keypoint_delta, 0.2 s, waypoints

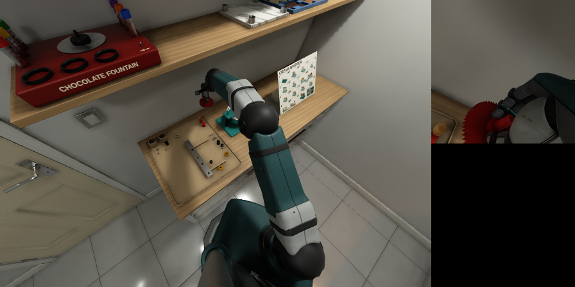R -55 584 673, 0 100 0, -33 0 94, 16, tips 15 32 124, 24 63 125, 7 63 124. Base. Head 26 58. Camera 782, 0 85 53, 100 0 0

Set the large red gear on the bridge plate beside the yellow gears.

R549485520495500514507500487t503522492i498489496m500493497 B500500500 E499500
